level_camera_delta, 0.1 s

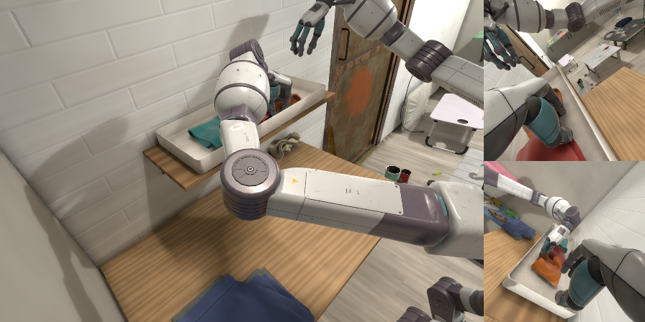R 212 327 1093, -23 97 -3, -75 -20 -63, 42, tips 21 27 153, 30 89 155, 5 90 155. L 85 468 896, -2 100 5, -76 2 -65, 19, tips 21 -31 153, 22 -86 155, 8 -55 93. Base. Camera 844, -7 61 79, 99 11 0

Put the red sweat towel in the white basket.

R499500501500500500501t500500500i500500500m500499500 L499495500500500500502t500502500i500501500m500500500 B500500500
